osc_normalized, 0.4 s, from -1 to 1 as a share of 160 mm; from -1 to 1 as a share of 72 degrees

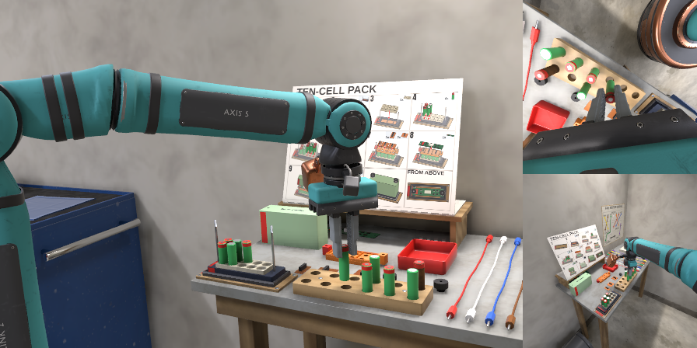R 599 -13 96, 0 0 -100, -99 13 0, 17. Base. Camera 140 -806 412, 36 91 -19, 92 -38 -7

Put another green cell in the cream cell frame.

[-0.230, 0.312, 0.394, 0.000, 0.000, 0.000, 0.82, 0.000, 0.000, 0.000]
